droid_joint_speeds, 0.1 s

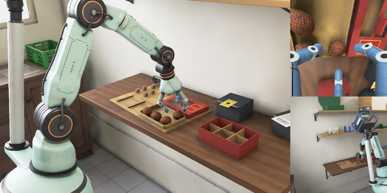R joints 9 9 111 3 34 15, 472 -77 78, 25 -4 -97, 86 -45 24, 70, tips 0 -43 146, 37 21 147, -37 21 146. Torso joints 138. Base. Camera -412 -925 675, 59 70 -41, 75 -66 -5

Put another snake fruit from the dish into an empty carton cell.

[0.00, 0.01, 0.02, 0.00, -0.03, 0.00, 0.52, 0.000, 0.026, 0.000, -0.020, -0.009, 0.000, 0.027, -0.015, 0.001, 0.000, 0.000, 0.000, 0.00]
